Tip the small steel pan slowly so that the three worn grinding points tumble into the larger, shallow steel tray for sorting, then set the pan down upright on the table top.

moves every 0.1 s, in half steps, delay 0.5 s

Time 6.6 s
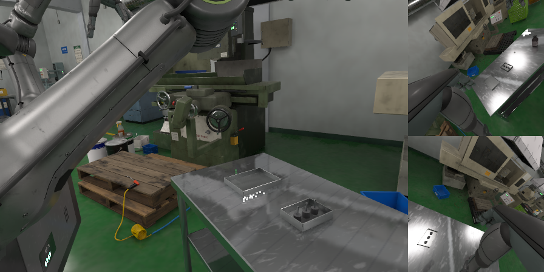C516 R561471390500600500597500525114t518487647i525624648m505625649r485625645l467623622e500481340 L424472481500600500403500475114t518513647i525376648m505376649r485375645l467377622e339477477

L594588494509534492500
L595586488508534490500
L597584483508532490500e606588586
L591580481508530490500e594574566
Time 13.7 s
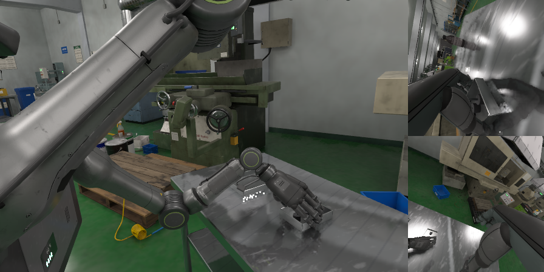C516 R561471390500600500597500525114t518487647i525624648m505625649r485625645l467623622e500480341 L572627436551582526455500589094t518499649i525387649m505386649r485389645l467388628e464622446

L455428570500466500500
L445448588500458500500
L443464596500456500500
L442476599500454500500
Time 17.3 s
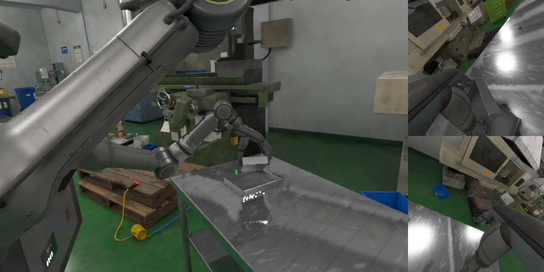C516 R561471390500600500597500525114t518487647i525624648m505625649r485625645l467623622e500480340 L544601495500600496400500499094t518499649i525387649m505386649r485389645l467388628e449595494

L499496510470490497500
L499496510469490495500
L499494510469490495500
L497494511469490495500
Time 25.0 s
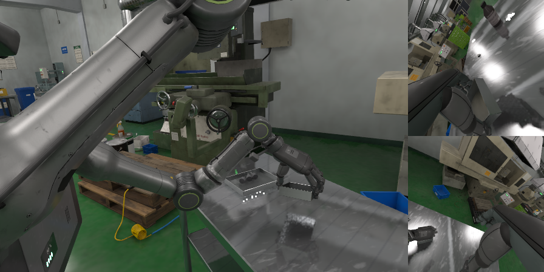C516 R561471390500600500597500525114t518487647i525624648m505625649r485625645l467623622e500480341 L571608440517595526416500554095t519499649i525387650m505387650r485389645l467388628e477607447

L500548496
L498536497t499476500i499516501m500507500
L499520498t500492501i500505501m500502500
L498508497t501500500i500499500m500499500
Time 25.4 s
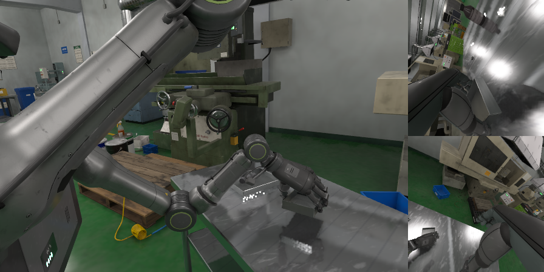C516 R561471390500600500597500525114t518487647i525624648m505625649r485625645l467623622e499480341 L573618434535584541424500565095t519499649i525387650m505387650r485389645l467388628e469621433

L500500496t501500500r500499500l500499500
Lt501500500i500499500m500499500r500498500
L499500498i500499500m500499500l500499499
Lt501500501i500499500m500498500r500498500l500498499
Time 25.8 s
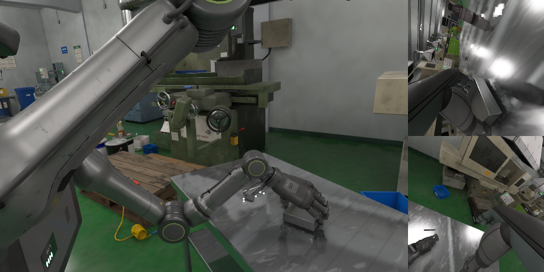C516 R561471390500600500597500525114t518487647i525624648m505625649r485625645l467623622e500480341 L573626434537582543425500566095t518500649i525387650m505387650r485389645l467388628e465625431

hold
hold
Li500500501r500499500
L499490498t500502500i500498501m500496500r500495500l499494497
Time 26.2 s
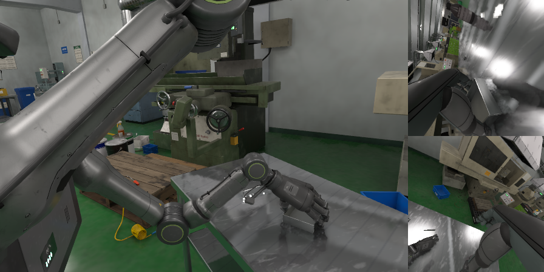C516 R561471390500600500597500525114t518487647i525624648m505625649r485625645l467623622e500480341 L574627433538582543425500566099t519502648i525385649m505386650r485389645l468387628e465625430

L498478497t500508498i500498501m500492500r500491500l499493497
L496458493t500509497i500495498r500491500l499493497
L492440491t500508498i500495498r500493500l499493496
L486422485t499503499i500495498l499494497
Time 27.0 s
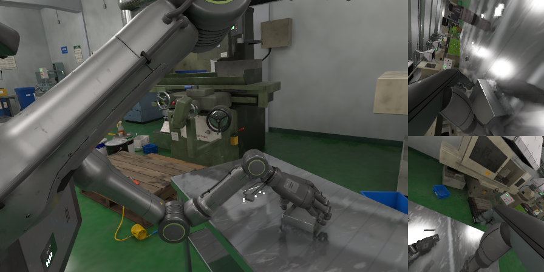C516 R561471390500600500597500525114t518487647i525624648m505625649r485625645l467623622e500480341 L573623433538582543425500566114t519511647i525380650m505377650r485377645l467382625e466624431

L477454472
L484470481
hold
hold
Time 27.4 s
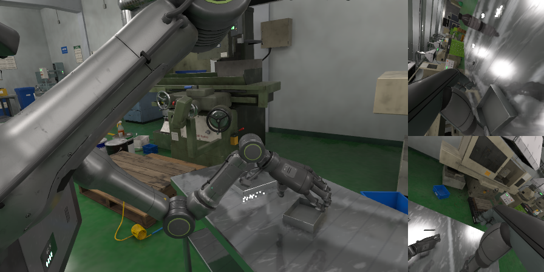C516 R561471390500600500597500525114t518487647i525624648m505625649r485625645l467623622e500480341 L569607428538582542425500566114t518513647i525378649m505376650r485375645l467377622e472618430

hold
hold
hold
hold
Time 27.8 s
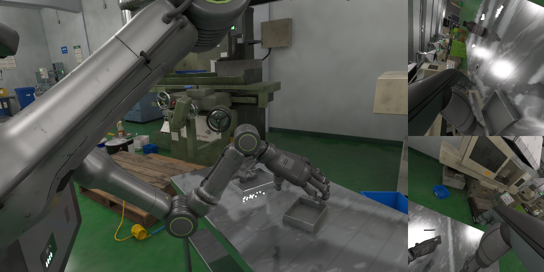C516 R561471390500600500597500525114t518487647i525624648m505625649r485625645l467623622e500480341 L566601425538582543425500566114t518513647i525377649m505375650r485375645l466377622e474616427

L498498501
hold
hold
hold
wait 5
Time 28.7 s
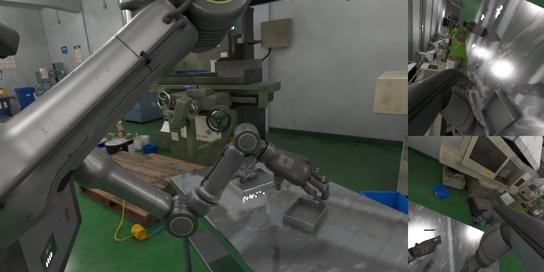C516 R561471390500600500597500525114t518487647i525624648m505625649r485625645l467623622e500480341 L566601425538582543425500566114t518513647i525377649m505375650r485375645l466377622e474616427

hold
hold
hold
hold
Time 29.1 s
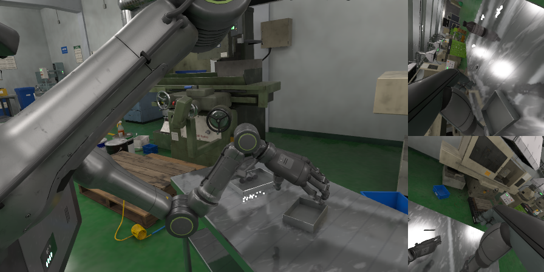C516 R561471390500600500597500525114t518487647i525624648m505625649r485625645l467623622e500480341 L566601425538582543425500566114t518513647i525377649m505375650r485375645l466377622e474616427

hold
hold
hold
hold
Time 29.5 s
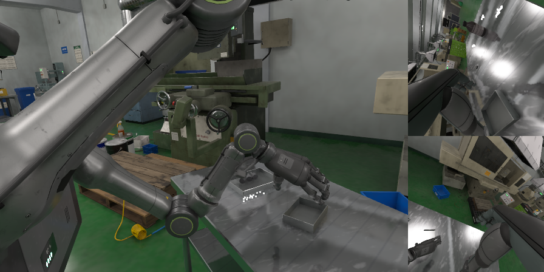C516 R561471390500600500597500525114t518487647i525624648m505625649r485625645l467623622e500480341 L566601425538582543425500566114t518513647i525377649m505375650r485375645l466377622e474616427

done
